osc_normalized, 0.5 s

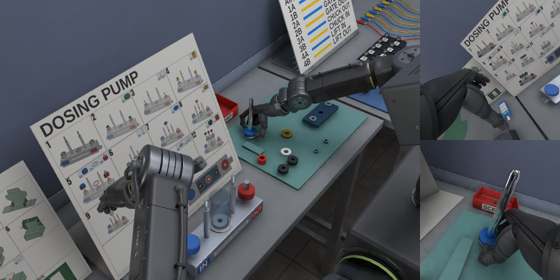R 607 -290 23, 7 43 -90, 99 -15 0, 21, tips 14 16 91, 14 62 92, 6 38 53, -8 36 47, -18 35 43. L 438 277 302, 0 0 -100, -100 0 0, 81, tips 13 10 103, 18 -89 104, 3 -90 105, -11 -90 102, -24 -88 86. Base. Camera -7 587 934, 50 -56 -66, -76 -65 -2

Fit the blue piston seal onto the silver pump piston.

[-0.002, 0.003, 0.039, 0.000, 0.000, 0.000, 0.38, -0.002, -0.049, 0.008, -0.005, 0.053, 0.013, 0.000, 0.000, 0.000, 0.000, 0.000, 0.000, 0.000, 0.000, 0.000, 0.000, 0.000, 0.000, 0.000, 0.000, 0.000, -1.00, 0.000, 0.000, 0.000, 0.000, 0.000, 0.000, 0.000, 0.000, 0.000, 0.000, 0.000, 0.000, 0.000, 0.000, 0.000, 0.000, 0.000, 0.000]
